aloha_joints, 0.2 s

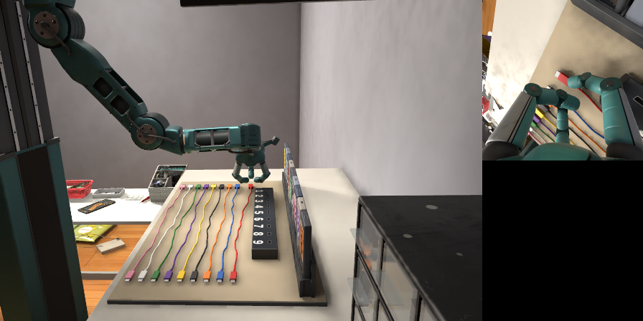R joints -13 32 60 67 -90 92, 509 269 48, -9 45 -89, 18 -87 -46, 19, tips 0 18 118, 16 9 145, -16 9 145. Torso joints 731. Base. Camera 759 -858 436, -23 93 -27, 97 24 -3
[-0.220, 0.557, 1.055, 1.175, -1.568, 1.611, 0.13, 0.000, 0.018, 0.118, 0.016, 0.009, 0.145, -0.016, 0.009, 0.145, 0.731, 0.000, 0.000, 0.000]

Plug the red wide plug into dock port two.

[-0.231, 0.577, 1.000, 1.175, -1.577, 1.569, 0.17, 0.000, -0.017, 0.137, 0.020, 0.011, 0.136, -0.020, 0.011, 0.136, 0.731, 0.000, 0.000, 0.000]
